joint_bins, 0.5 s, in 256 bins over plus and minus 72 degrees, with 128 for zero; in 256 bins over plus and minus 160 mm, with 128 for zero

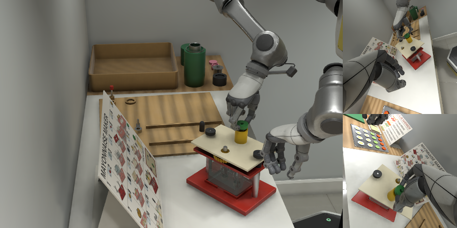R joints 92 33 -98 115 44 -65 96, 598 81 198, 2 -2 -100, 93 37 1, 17, tips 16 28 122, 17 74 123, 7 48 68, -11 47 60. L joints 49 64 -28 90 104 -83 -46, 654 359 248, 0 0 -100, -22 98 0, 14, tips 16 -35 134, 25 -66 135, 6 -66 135, -11 -66 131. Torso joints 820. Base. Camera 1283 1121 925, -36 -80 -49, -91 41 0

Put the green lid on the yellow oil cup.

126 127 127 127 125 128 129 4 128 128 128 128 128 128 128 128 128 128 128 128 128 128 128 128 128 128 128 35 128 128 128 128 128 128 128 128 128 128 128 128 128 128 128 128
